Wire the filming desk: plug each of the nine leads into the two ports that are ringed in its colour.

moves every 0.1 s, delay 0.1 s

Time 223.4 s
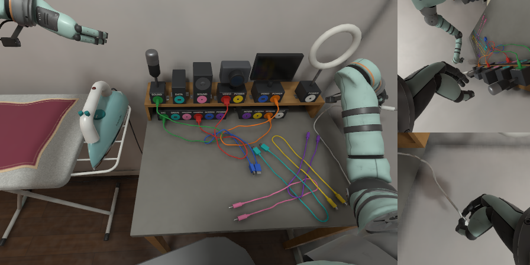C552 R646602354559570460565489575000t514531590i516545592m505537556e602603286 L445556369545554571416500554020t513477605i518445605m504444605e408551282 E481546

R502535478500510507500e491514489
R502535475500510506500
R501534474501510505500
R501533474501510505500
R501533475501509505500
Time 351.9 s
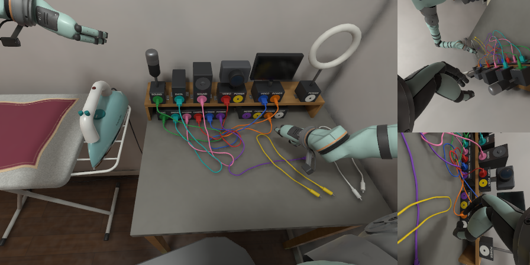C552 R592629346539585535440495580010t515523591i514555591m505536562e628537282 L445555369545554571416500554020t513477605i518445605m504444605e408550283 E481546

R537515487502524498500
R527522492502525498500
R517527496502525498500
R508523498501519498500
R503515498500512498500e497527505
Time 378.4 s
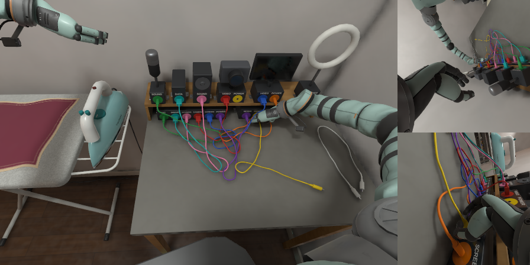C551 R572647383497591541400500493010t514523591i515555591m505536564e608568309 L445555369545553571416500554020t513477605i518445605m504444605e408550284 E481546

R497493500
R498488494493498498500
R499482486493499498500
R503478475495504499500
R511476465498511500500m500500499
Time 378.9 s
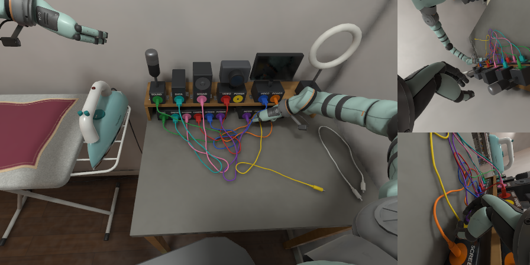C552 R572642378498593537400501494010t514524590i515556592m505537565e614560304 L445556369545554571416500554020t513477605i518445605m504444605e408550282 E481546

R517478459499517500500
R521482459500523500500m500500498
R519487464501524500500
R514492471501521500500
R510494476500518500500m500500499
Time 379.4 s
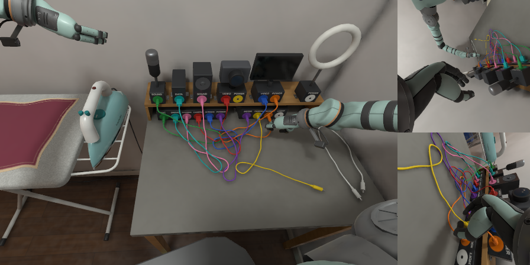C552 R582633359513592536405501531010t514524590i515556591m505537563e624540291 L445555369545553571416500554020t513477605i518445605m504444605e408550283 E481546

R510494475501519500500
R514495469502524499500
R518496464501527498500
R518496463501527498500
R517496464502528498500
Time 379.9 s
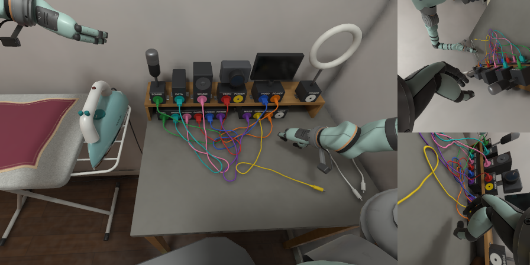C552 R590631341530591529431500572010t514524590i515556591m505537562e626530284 L445555369545553571416500554020t513477605i518445605m504444605e408550283 E481546

R516496465502528498500
R516496466502527498500
R516496467502527498500
R516499470502528498500
R514506475502528498500
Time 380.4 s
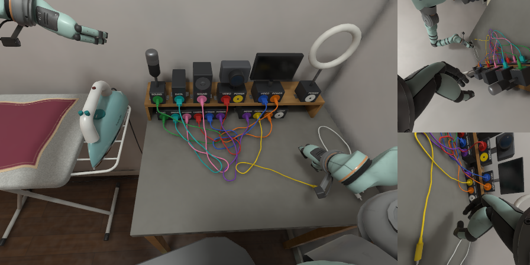C552 R599630324542590514472498596010t514524590i515556591m505537562e627530281 L445555369545554571416500554020t513477605i518445605m504444605e408550283 E481546

R512514482502527498500
R510520490501526497500e488525535
R507521495501522497500
R504515498501515498500
R502509498500509499500
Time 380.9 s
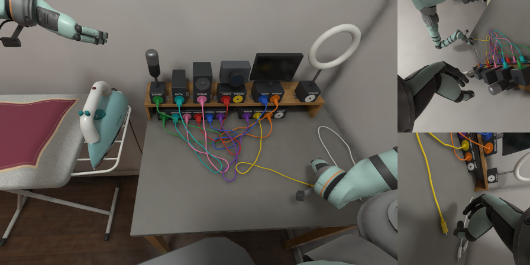C552 R605640316548588494520496598010t514524590i515556591m505537562e622541294 L445556369545554571416500554020t513477605i518445605m504444605e408550282 E481546

hold
hold
hold
hold
R499502499501500500500
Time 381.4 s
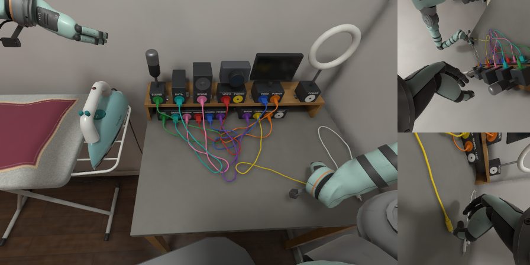C552 R605641316548588493523496597010t514524590i515556591m505537562e622542295 L445556369545553571416500554020t513477605i518445605m504444605e408550283 E481546

R499506498
R499511497502501500500
R498515497
R499515498502500500500e498517504
R499512499
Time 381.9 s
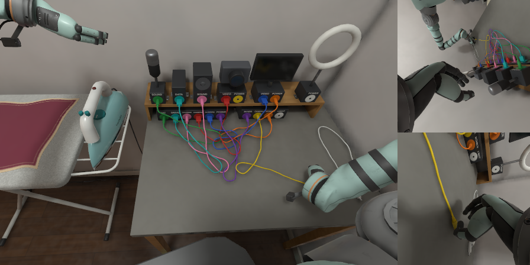C552 R605647315548588494524493597010t514524590i515556591m505537562e620549298 L445556369545554571416500554020t513477605i518445605m504444605e408550283 E481546

R499509498
R499505499
R500501499
hold
Rt502499501
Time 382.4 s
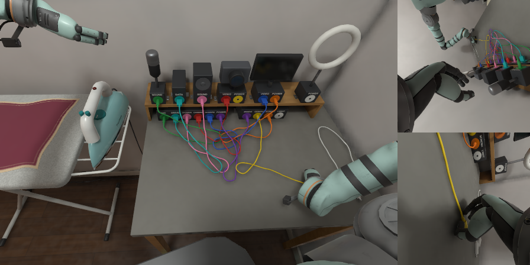C552 R605651316548588495523493597010t513524589i515556591m505537562e620552299 L445556369545553571416500554020t513477605i518445605m504444605e408550283 E481546

Rt502499502
Rt502501501i500497500
Rt502504501i500495500
hold
Ri501495500
Ri500495500
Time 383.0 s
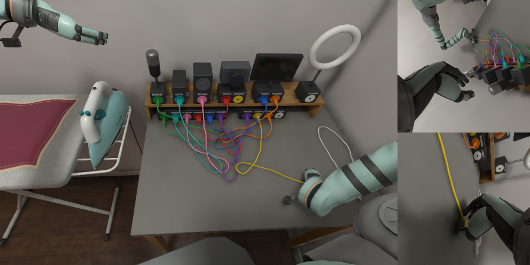C552 R605651316548588495523493597005t513527590i515551591m505537562e620552299 L445556369545553571416500554020t513477605i518445605m504444605e408550283 E481546

Rt501502501
Ri500495501
R500501499t501502501
Rt501503500i501495500
Rt501504500i501495499
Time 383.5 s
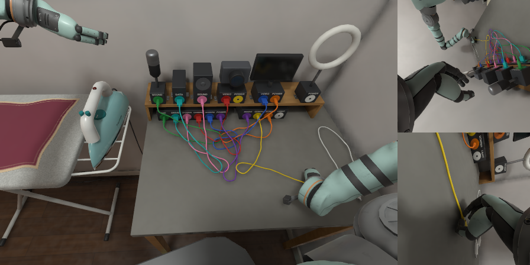C552 R605650316548588496523492597000t514530590i515547592m505537562e620552299 L445556369545553571416500554020t513477605i518445605m504444605e408550283 E481546

Rt501504500i501495499
Rt501501499i500498499
Rt501503498i500496498m500500498
Rt501504497i501494497m500500497
hold
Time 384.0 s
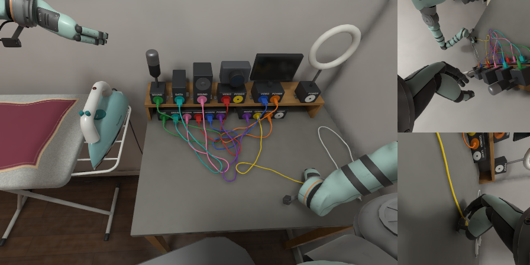C552 R605651316548588495523492597000t514531589i516546591m505537561e620552299 L445556369545553571416500554020t513477605i518445605m504444605e408550283 E481546

R500497499m500500497
R500493498t501504499
R500483499t501503499i501496499m500500497
R499476499t501502500i500498500
R499477498m500500498
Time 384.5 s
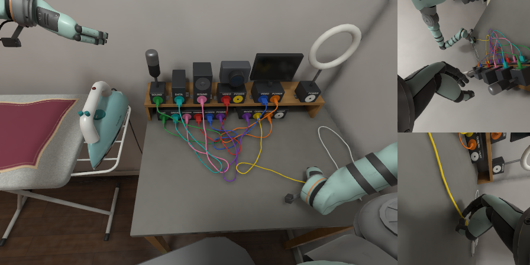C552 R605644315547588495523493597000t514530590i516545592m505537556e622547296 L445556369545554571416500554020t513477605i518445605m504444605e408550283 E481546

R499483498
R500491499
Rm500500501
R500498499
hold
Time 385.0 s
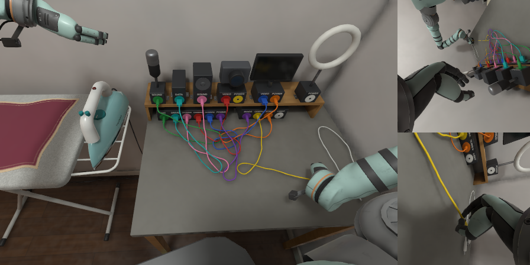C552 R605641315548588495523493597000t514530591i516545592m505537557e623543294 L445556369545554571416500554020t513477605i518445605m504444605e408550283 E481546

hold
hold
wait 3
R495497502500496501500
R488495506500491501500
R479493512499484501500
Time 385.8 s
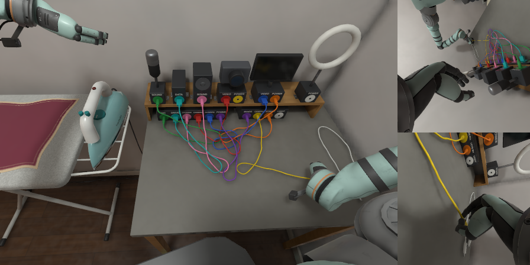C552 R603640317547588498517493598000t514530591i516545592m505537557e623543294 L445556369545554571416500554020t513477605i518445605m504444605e408550283 E481546

R472491518499477501500
R468490522499473502500i501497499
R466490523499472502500t501504498i501496498
R466489523499472502500m500500499
R466489523499471502500t501505498i501496498m500500498e498489502
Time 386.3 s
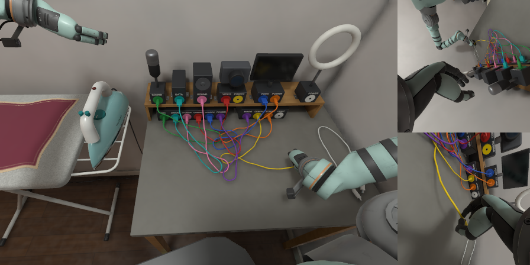C552 R584635331540590519465496593000t515530590i516545592m505537556e622539294 L445556369545554571416500554020t513477605i518445605m504444605e408550283 E481546

R467489523498471502500t501506497i501495497e497488503
R468489524498471502500m500500498
R470489525498471502500m500501498
R473489526498472501500
R475489527498472501500
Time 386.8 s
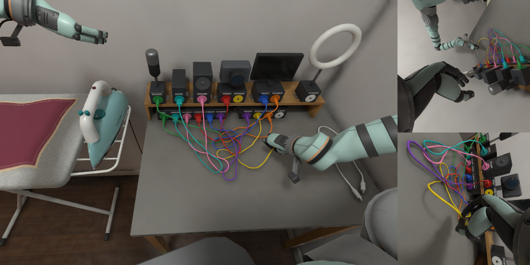C552 R569631344526591532425498566000t515531590i517545592m505538553e620535296 L445555369545554571416500554020t513477605i518445605m504444605e408550283 E481546

R475489527498472501500
R476489527498472500500
R476489527498472500500
R476489527497472500500
R477490527497473500500
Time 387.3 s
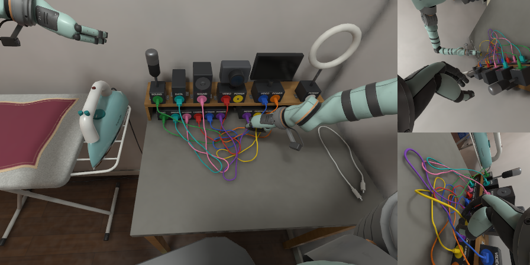C552 R555626359507593536402500518000t515531590i517545592m505538553e611530307 L445555369545554571416500554020t513477605i518445605m504444605e408550282 E481546

R481490524498479500500e475500523
R485492521499485500500e480505518
R489494518499492500500
R492495516
R494496515
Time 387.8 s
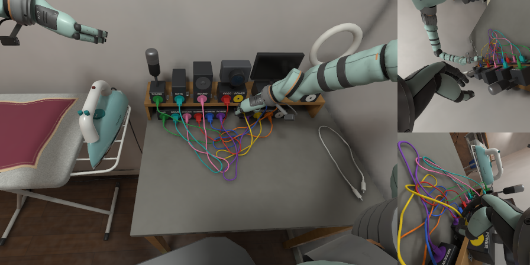C552 R548623371498594534400500494000t515531590i517545592m505538553e600530315 L445555368545554571416500554020t513477605i518445605m504444605e408550282 E481546

R495497514t501505498
R495497510501500500500t501503499i500497499
R497497506t500503499m500499501
Rm500499502
Rm500499503
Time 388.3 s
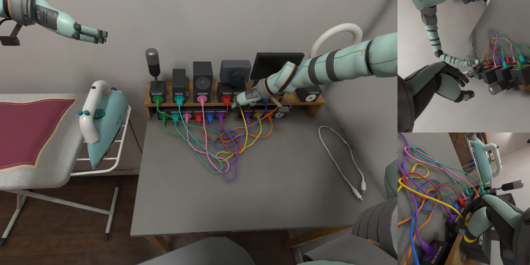C552 R546622377498594535400500494000t514530591i516545592m505537554e597532318 L445555368545554571416500554020t513477605i518445605m504444605e408550282 E481546

hold
hold
R500498501502504500500
R500498504503507500500
R499499504503505500500
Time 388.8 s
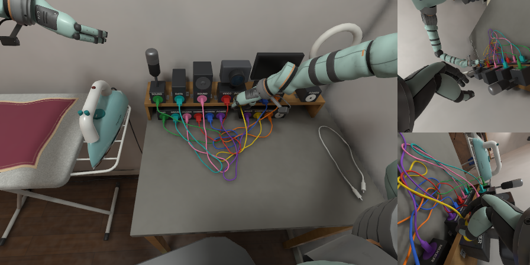C552 R546622378500593537400500499000t514530591i516545592m505537556e598532318 L445555368545554571416500554020t513477605i518445605m504444605e408550282 E481546

R499500504502502500500
R499499504
R499499503
Rm500500501
R500498501t500504498i500496498
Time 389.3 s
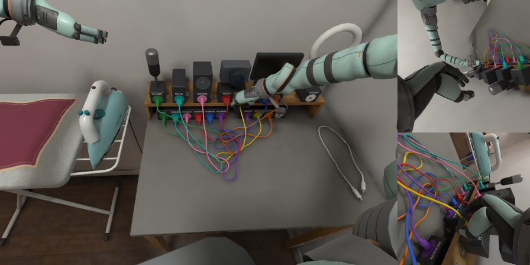C552 R546623380500592538400500501000t515530591i516545592m505537557e597533319 L445555369545553571416500554020t513477605i518445605m504444605e408550282 E481546

Rm500500499
Rt501505498i501495497
Rt501506498m500500498
R500498501t501506497m500500498
R500498502i500494497
R499498505m500501498
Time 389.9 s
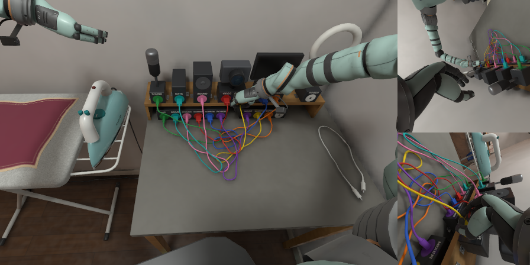C552 R546623381500592538400500501000t515531590i516545592m505537554e597533319 L445555369545553571416500554020t513477605i518445605m504444605e408550283 E481546

R499499508
R500499509
R500499507
R501498506
hold
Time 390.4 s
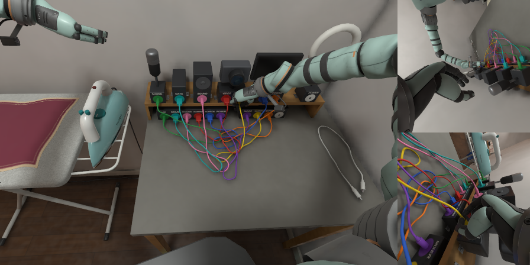C552 R546623383500592538400500500000t516531590i516545592m505538553e595534321 L445555369545553571416500554020t513477605i518445605m504444605e408550284 E481546

hold
R501499504
R501499501
R501499498500501500500
R501499496
hold
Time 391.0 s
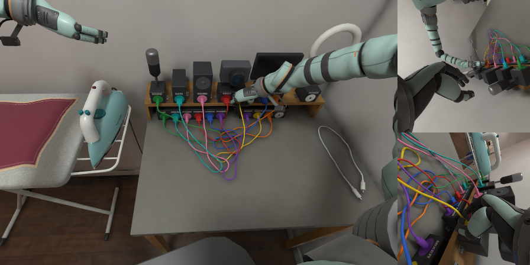C552 R546623382500592538400500501000t515531590i516545592m505538553e596533319 L445555369545554571416500554020t513477605i518445605m504444605e408550283 E481546

R500498497
hold
Rt501505498i501495497
Rt501504499i501496498
Rt500502499i500500498m500500502
Rt500497500i499506499m500500504
Rt501493502i499510500m500498507
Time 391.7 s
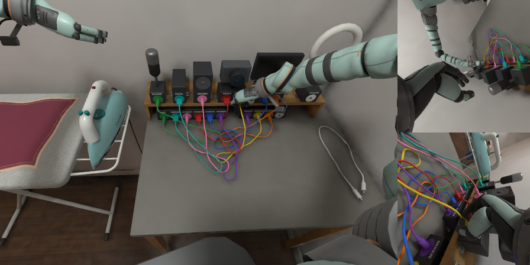C552 R546623381501592538400500501000t514530590i516547591m505537555e597533319 L445555368545554571416500554020t513477605i518445605m504444605e408550282 E481546

Rt501493501i499509500m500499507
Rt500495500
Rm500501503
hold
R500497498m500500501
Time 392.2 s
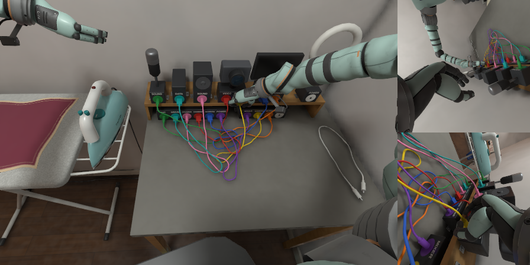C552 R546623381500592538400500501011t514523590i515556591m505537562e597533319 L445555368545554571416500554020t513477605i518445605m504444605e408550282 E481546

R500494497500499500500
R502490493500498500500
R509489484500493500500
R517491475500487500500
R528497469500480500500
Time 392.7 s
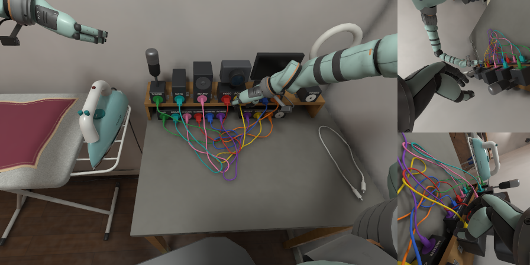C552 R550619375496592538400500491011t514523590i515556591m505536562e602530314 L445555368545553571416500554020t513477605i518445605m504444605e408550282 E481546

R538502467500476501500
R546504470499474501500
R549506474499473500500
R550506475499472500500
R550506475499473500500
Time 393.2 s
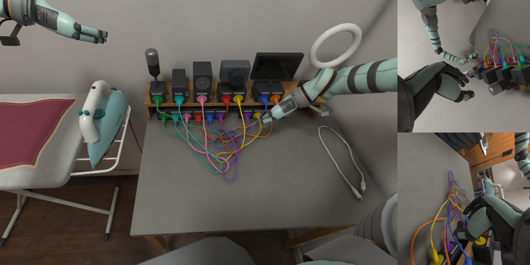C552 R573622359478592532417499445011t514523590i515556591m505536562e612534306 L445555369545554571416500554020t513477605i518445605m504444605e408550282 E481546

R549505475499473500500
R547503475499472500500
R545501475499472499500
R543499474499472499500
R542497474499471499500
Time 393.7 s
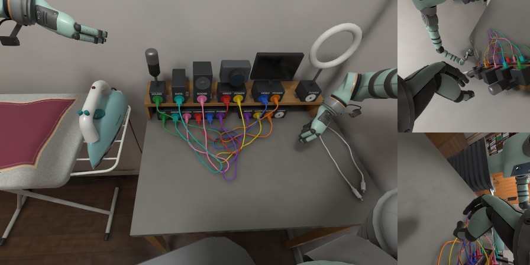C552 R598624346465592516455498411011t514523590i515556591m505536562e613537305 L445555368545554571416500554020t513477605i518445605m504444605e408550282 E481546

R541496474499471499500e502505500
R540495475498471499500e503503498
R539496474498471499500e504502496
R540496474499471499500e505499493
R540496474499471499500
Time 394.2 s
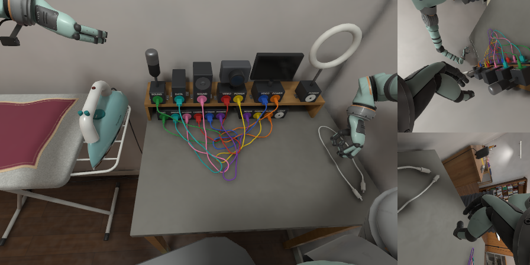C552 R623623330463593492513496401011t514523590i515556591m505536562e616538302 L445555369545554571416500554020t513477605i518445605m504444605e408550282 E481546

R539496474499470499500
R537497476499470499500
R535503479499471499500
R531510483500471499500
R524519489500471498500
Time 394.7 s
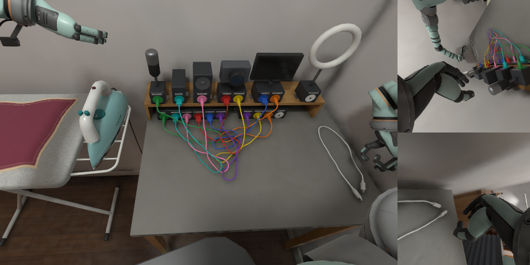C552 R640625319472593474558495419011t514523590i515556591m505536562e619535297 L445555369545554571416500554020t513477605i518445605m504444605e408550282 E481546

R518527494500471498500
R515530497500472499500
R512529499500474499500
R509522499500481499500
R506514498500488499500
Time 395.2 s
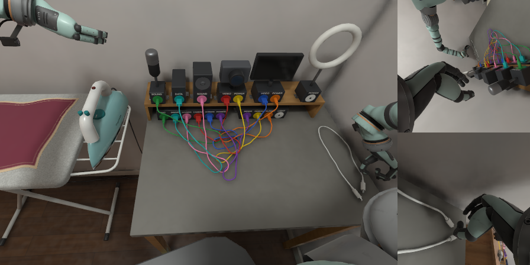C552 R649641317489592463590493456011t514523590i515556591m505536562e618541300 L445555369545554571416500554020t513477605i518445605m504444605e408550282 E481546

R502506499501493499500
hold
hold
hold
R499502499
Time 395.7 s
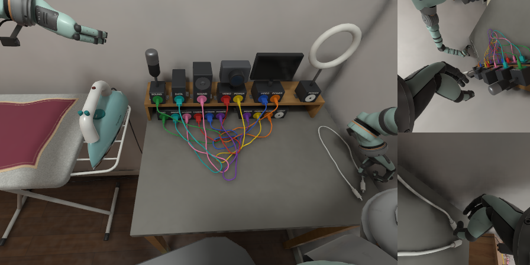C552 R650642318491593464591493460011t514523590i515556591m505536562e618542301 L445555369545554571416500554020t513477605i518445605m504444605e408550282 E481546

R499508499
R499512499500499500500
R499514498
R499511499
R499507499
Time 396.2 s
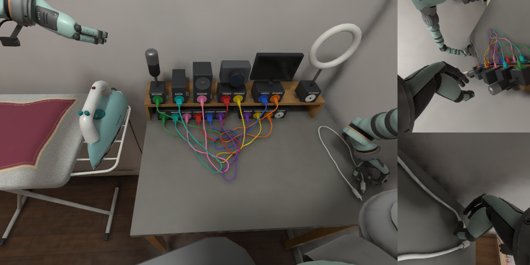C552 R650649318491593463592493460011t514523590i515556591m505536562e616548303 L445555369545554571416500554020t513477605i518445605m504444605e408550282 E481546

hold
hold
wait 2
Rt500503500i500498500
Rt500505500i500495500
hold
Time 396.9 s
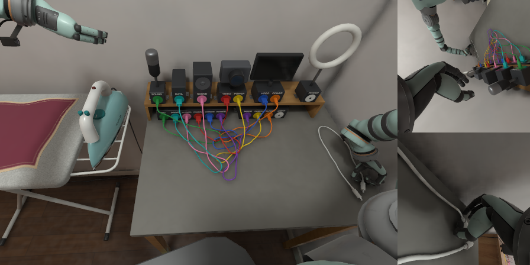C552 R650650318491593463592493460007t514525590i515554591m505536562e616549303 L445555369545554571416500554020t513477605i518445605m504444605e408550282 E481546

Ri500495500
Ri500495500
Rt500501500i500495500
Rt500501500i500495500
Rt500503500i500495500
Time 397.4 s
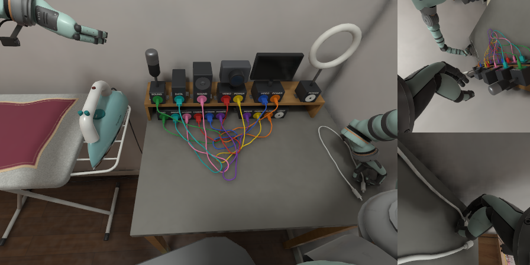C552 R650650318491593463592493460000t514529591i515547592m505536562e616549303 L445555369545554571416500554020t513477605i518445605m504444605e408550282 E481546

Rt500504500i500495500
Rt500501499i500499499
Rt501504498i501495497m500500498
Rt501507497i501493496m500500497
hold
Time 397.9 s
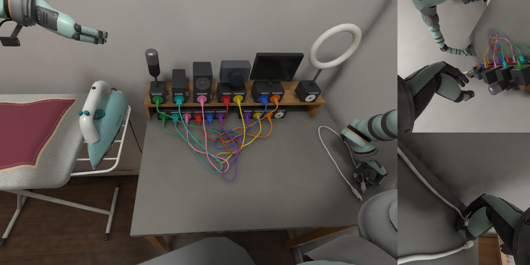C552 R650650318491593463592493460000t514530590i516544592m505536561e616549303 L445555369545554571416500554020t513477605i518445605m504444605e408550282 E481546

R500495499t501506497m500500497
R500490499
R499482498m500500497
R499476498
R499478498
